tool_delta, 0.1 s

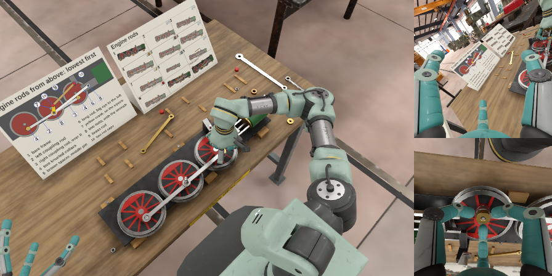R 50 1001 584, 0 100 0, -94 0 -33, 34, tips 0 -25 132, 22 12 132, -21 12 133. L -389 755 211, 7 7 100, 100 1 -7, 142, tips 0 82 147, 71 -41 147, -71 -41 147. Base. Camera 1071, 0 84 54, 100 0 0

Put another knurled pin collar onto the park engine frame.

R500500496500500500501t500501500i500499500m500500500 L500500500500500500500 B500500500
